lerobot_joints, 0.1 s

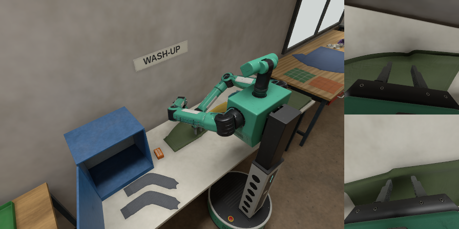R joints 80 -1 -117 88 -101 63 -87, 463 109 67, 0 1 -100, -1 100 1, 50. L joints 74 16 -103 60 -96 67 48, 695 103 63, 0 0 -100, 0 -100 0, 51. Torso joints 768. Base. Camera -445 911 1326, 64 -40 -65, -58 -81 -8
{"right_j1.pos": 79.6, "right_j2.pos": -1.2, "right_j3.pos": -117.1, "right_j4.pos": 87.6, "right_j5.pos": -100.6, "right_j6.pos": 62.5, "right_j7.pos": -86.7, "right_grip.pos": 46, "left_j1.pos": 74.2, "left_j2.pos": 15.5, "left_j3.pos": -103.2, "left_j4.pos": 60.1, "left_j5.pos": -95.6, "left_j6.pos": 67.4, "left_j7.pos": 47.6, "left_grip.pos": 46, "t1.pos": 768.4, "forward.pos": 0.0, "left.pos": 0.0, "turn_left.pos": 0.0}

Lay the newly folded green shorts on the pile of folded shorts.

{"right_j1.pos": 79.1, "right_j2.pos": -1.5, "right_j3.pos": -117.3, "right_j4.pos": 86.9, "right_j5.pos": -100.8, "right_j6.pos": 62.3, "right_j7.pos": -87.1, "right_grip.pos": 49, "left_j1.pos": 73.8, "left_j2.pos": 15.4, "left_j3.pos": -103.2, "left_j4.pos": 59.5, "left_j5.pos": -95.6, "left_j6.pos": 67.1, "left_j7.pos": 47.3, "left_grip.pos": 50, "t1.pos": 768.3, "forward.pos": 0.3, "left.pos": -0.1, "turn_left.pos": 0.0}
